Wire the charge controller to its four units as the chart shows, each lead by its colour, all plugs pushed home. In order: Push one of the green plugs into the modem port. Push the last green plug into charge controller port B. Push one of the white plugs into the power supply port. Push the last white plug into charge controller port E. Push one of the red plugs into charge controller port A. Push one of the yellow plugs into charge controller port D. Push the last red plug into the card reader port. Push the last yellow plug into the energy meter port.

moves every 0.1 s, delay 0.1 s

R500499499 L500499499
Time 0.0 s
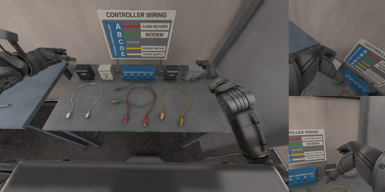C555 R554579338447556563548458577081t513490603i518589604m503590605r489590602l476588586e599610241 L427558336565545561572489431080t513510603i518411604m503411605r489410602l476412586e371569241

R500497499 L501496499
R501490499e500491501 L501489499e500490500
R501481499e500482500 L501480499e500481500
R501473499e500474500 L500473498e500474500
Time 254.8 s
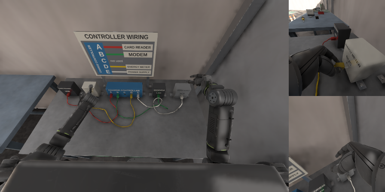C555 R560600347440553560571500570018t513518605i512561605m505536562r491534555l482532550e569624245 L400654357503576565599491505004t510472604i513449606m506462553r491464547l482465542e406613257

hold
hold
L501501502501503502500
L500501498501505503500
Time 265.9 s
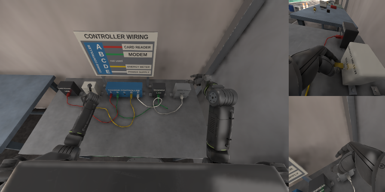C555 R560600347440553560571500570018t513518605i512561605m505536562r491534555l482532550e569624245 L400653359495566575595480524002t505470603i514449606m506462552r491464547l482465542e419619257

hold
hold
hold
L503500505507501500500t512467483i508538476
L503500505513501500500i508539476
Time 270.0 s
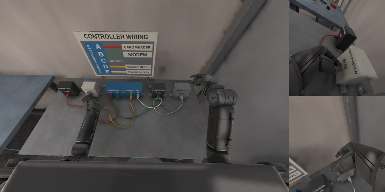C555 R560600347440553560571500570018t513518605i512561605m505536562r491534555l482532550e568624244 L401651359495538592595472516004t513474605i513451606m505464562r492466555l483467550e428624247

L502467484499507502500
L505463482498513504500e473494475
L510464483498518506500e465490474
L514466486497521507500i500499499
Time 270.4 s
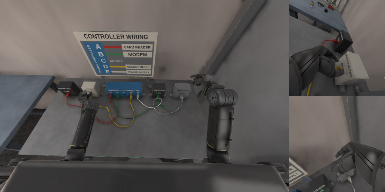C555 R560600347440553560571500570018t513518605i512561605m505536562r491534555l482532550e568624244 L402641354502540592596475509017t513482605i513440606m505464563r492466555l483467550e421623240

L516468489497523508500
L518469491497524508500
L520470492497524508500
L521470492496524508500e455473492
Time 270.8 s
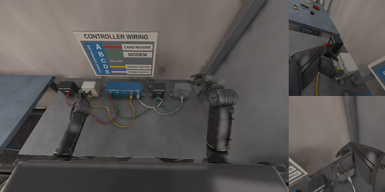C555 R560600347440553560571500570018t513518605i512561605m505536562r491534555l482532550e569624244 L407631351521544587597483485018t513482605i513439605m505464562r492466555l483467550e409618235

L521470492496524508500
L520470492496525508500
L520470493496525508500
L521470493497524508500
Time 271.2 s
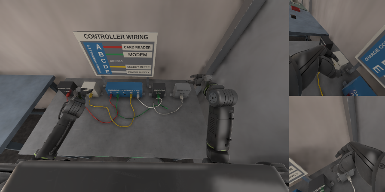C555 R560600347440553560571500570018t513518605i512561605m505536562r491534555l482532550e569624244 L415622348539550577591491460018t513482605i513439605m505464562r492466555l483467550e395608234

L521469493497524507500
L522470493497524507500e460453510
L521470493496524508500e461448513
L521470493496524508500
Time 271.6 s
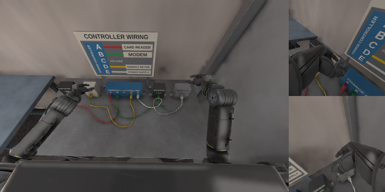C555 R560600347440553560571500570018t513518605i512561605m505536562r491534555l482532550e569624244 L422613346553557563578496438018t513482605i513439605m505464562r492466555l483467550e382594236

L521469493496524508500
L520470494496523507500
L518475495497520506500
L513481496498515505500
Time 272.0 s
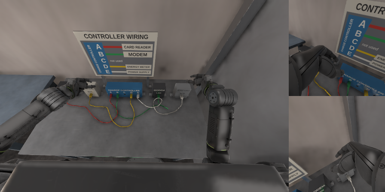C555 R560600347440553560571500570018t513518605i512561605m505536562r491534555l482532550e569624244 L429603343562564545560499420018t513482605i513439605m505464562r492466555l483467550e374577242

L508488497
hold
hold
hold
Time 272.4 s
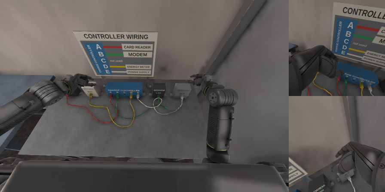C555 R560600347440553560571500570018t513518605i512561605m505536562r491534555l482532550e569624244 L431600342564567538552500414018t513482605i513439605m505464562r492466555l483467550e372572243

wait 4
L502499499
hold
hold
hold
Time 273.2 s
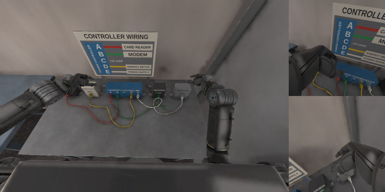C555 R560600347440553560571500570018t513518605i512561605m505536562r491534555l482532550e569624244 L432600342564567538551500414018t513482605i513439605m505464562r492466555l483467550e372572244

hold
hold
hold
hold
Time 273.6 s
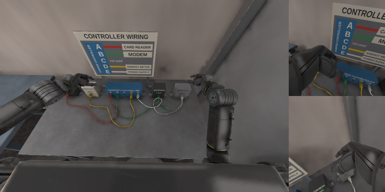C555 R560600347440553560571500570018t513518605i512561605m505536562r491534555l482532550e569624244 L432600342564567538551500414018t513482605i513439605m505464562r492466555l483467550e372572244

hold
hold
hold
hold
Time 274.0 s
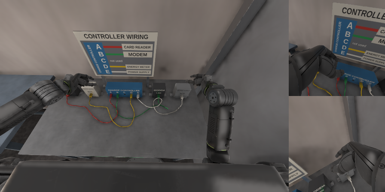C555 R560600347440553560571500570018t513518605i512561605m505536562r491534555l482532550e569624244 L432600342564567538551500414018t513482605i513439605m505464562r492466555l483467550e372572244

done
